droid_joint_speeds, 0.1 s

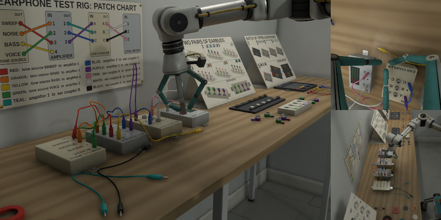R joints 106 41 -105 96 92 -92 -14, 637 -268 49, -7 -20 -98, 38 90 -21, 22, tips 0 -18 168, 15 9 167, -15 9 167. Torso joints 258. Base. Camera 66 516 318, 62 -75 -25, -77 -64 0

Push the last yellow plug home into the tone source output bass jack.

[-0.03, 0.07, -0.01, 0.07, -0.09, 0.05, -0.19, 0.87, 0.000, 0.000, 0.000, 0.000, 0.000, 0.000, 0.000, 0.000, 0.000, 0.000, 0.000, 0.000, 0.00]
